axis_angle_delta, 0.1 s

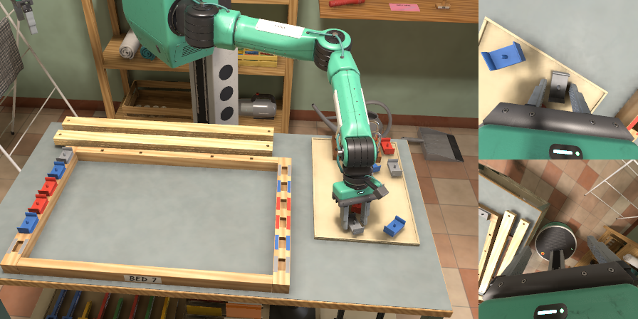R 486 -120 321, 0 0 -100, 0 -100 0, 110. L 58 922 33, 7 19 -98, 93 -36 0, 45. Base. Camera 825 1452 1012, -45 -61 -65, -80 60 0

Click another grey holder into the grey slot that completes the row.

right position: 0.0 0.0 0.0
left position: 0.0 0.0 0.1; gripper: 0.5
base: 0.0 0.0 0.0
